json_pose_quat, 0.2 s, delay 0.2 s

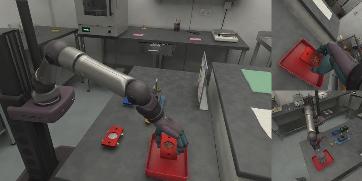R 704 -303 71, 0 -7 -100, 100 1 0, 50, tips 15 14 124, 21 79 125, 4 79 125, -12 78 122, -28 74 109. Base. Camera 647 -813 573, -11 87 -49, 99 13 1
{"arm": {"position": [0.704, -0.303, 0.071], "rotation": [0.023, 0.704, 0.710, -0.024], "gripper": 0.050, "thumb": [0.015, 0.014, 0.124], "index": [0.021, 0.079, 0.125], "middle": [0.004, 0.079, 0.125], "ring": [-0.012, 0.078, 0.122], "little": [-0.028, 0.074, 0.109]}, "base": [0.000, 0.000, 0.000]}

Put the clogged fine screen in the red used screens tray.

{"arm": {"position": [0.699, -0.302, 0.038], "rotation": [0.018, 0.713, 0.701, -0.017], "gripper": 0.035, "thumb": [0.016, 0.051, 0.113], "index": [0.021, 0.059, 0.121], "middle": [0.005, 0.066, 0.122], "ring": [-0.012, 0.073, 0.121]}}
